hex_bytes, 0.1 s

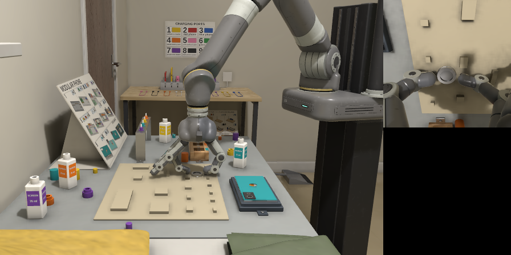R 22 393 1095, 0 100 0, -100 0 2, 37, tips 0 -31 158, 30 125 157, 0 29 160, -30 123 158. Camera 407, 0 23 97, 100 -2 0

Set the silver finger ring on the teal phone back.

800800800800800800D2E800800800800800800800800800800800800
